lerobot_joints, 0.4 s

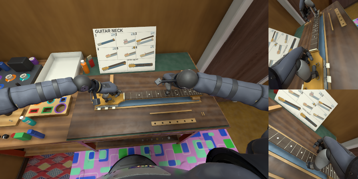R joints 49 63 -69 126 32 -72 71, 477 -243 969, 0 1 -100, 100 -8 0, 38, tips 15 10 124, 15 83 126, 6 44 74, -10 40 66, -21 39 59. L joints 72 40 -98 102 73 -36 -3, 488 53 920, 1 -2 -100, -38 93 -2, 9, tips 18 -30 107, 18 -65 108, 6 -43 74, -10 -40 66, -22 -39 60. Torso joints 788. Base. Head -9 54. Camera 123 -12 1492, 58 -9 -81, -16 -99 0
{"right_j1.pos": 49.4, "right_j2.pos": 62.8, "right_j3.pos": -69.1, "right_j4.pos": 125.7, "right_j5.pos": 32.0, "right_j6.pos": -72.5, "right_j7.pos": 70.8, "right_grip.pos": 40, "right_thumb_x.pos": 15.1, "right_thumb_y.pos": 10.4, "right_thumb_z.pos": 124.1, "right_index_x.pos": 14.6, "right_index_y.pos": 83.3, "right_index_z.pos": 125.6, "right_middle_x.pos": 6.4, "right_middle_y.pos": 43.6, "right_middle_z.pos": 73.9, "right_ring_x.pos": -9.7, "right_ring_y.pos": 40.2, "right_ring_z.pos": 66.0, "right_little_x.pos": -21.2, "right_little_y.pos": 39.2, "right_little_z.pos": 59.2, "left_j1.pos": 71.9, "left_j2.pos": 39.9, "left_j3.pos": -98.2, "left_j4.pos": 102.2, "left_j5.pos": 73.4, "left_j6.pos": -36.0, "left_j7.pos": -3.0, "left_grip.pos": 9, "left_thumb_x.pos": 18.0, "left_thumb_y.pos": -29.8, "left_thumb_z.pos": 106.5, "left_index_x.pos": 17.5, "left_index_y.pos": -64.6, "left_index_z.pos": 107.6, "left_middle_x.pos": 5.9, "left_middle_y.pos": -43.0, "left_middle_z.pos": 73.8, "left_ring_x.pos": -9.8, "left_ring_y.pos": -40.1, "left_ring_z.pos": 66.0, "left_little_x.pos": -21.6, "left_little_y.pos": -39.0, "left_little_z.pos": 59.6, "t1.pos": 788.3, "forward.pos": 0.0, "left.pos": 0.0, "turn_left.pos": 0.0, "pan.pos": -9.0, "tilt.pos": 54.0}

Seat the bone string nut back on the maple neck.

{"right_j1.pos": 49.4, "right_j2.pos": 62.9, "right_j3.pos": -69.2, "right_j4.pos": 125.6, "right_j5.pos": 32.0, "right_j6.pos": -72.4, "right_j7.pos": 70.8, "right_grip.pos": 40, "right_thumb_x.pos": 15.1, "right_thumb_y.pos": 10.5, "right_thumb_z.pos": 124.1, "right_index_x.pos": 14.7, "right_index_y.pos": 84.0, "right_index_z.pos": 125.5, "right_middle_x.pos": 6.4, "right_middle_y.pos": 43.6, "right_middle_z.pos": 73.8, "right_ring_x.pos": -9.8, "right_ring_y.pos": 40.2, "right_ring_z.pos": 66.0, "right_little_x.pos": -21.4, "right_little_y.pos": 39.6, "right_little_z.pos": 58.8, "left_j1.pos": 51.5, "left_j2.pos": 39.0, "left_j3.pos": -78.2, "left_j4.pos": 113.0, "left_j5.pos": 33.1, "left_j6.pos": -58.7, "left_j7.pos": 41.9, "left_grip.pos": 10, "left_thumb_x.pos": 18.8, "left_thumb_y.pos": -29.8, "left_thumb_z.pos": 106.5, "left_index_x.pos": 17.1, "left_index_y.pos": -64.9, "left_index_z.pos": 108.2, "left_middle_x.pos": 5.8, "left_middle_y.pos": -43.3, "left_middle_z.pos": 74.2, "left_ring_x.pos": -9.8, "left_ring_y.pos": -40.0, "left_ring_z.pos": 65.9, "left_little_x.pos": -21.7, "left_little_y.pos": -38.8, "left_little_z.pos": 59.6, "t1.pos": 789.0, "forward.pos": 0.0, "left.pos": 0.0, "turn_left.pos": 0.0, "pan.pos": -9.0, "tilt.pos": 54.0}
